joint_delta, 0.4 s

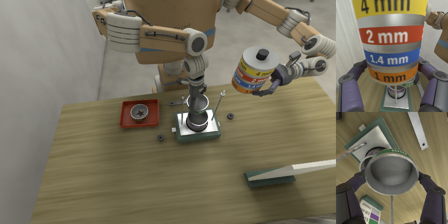R joints 112 -7 -108 89 -63 14 52, 372 12 171, 9 11 -99, -73 68 1, 92, tips 0 -55 146, 0 53 147. L joints 65 50 -54 82 -46 58 142, 443 156 350, -5 -100 0, -100 5 0, 91, tips 0 56 146, 0 -52 147. Torso joints 466. Base. Camera 720 -190 774, -49 8 -87, 27 96 -6

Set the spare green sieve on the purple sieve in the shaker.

R480492457389518530407485t500530498i500454491 L499501502502500500501485t500462496i500555485 B500500500
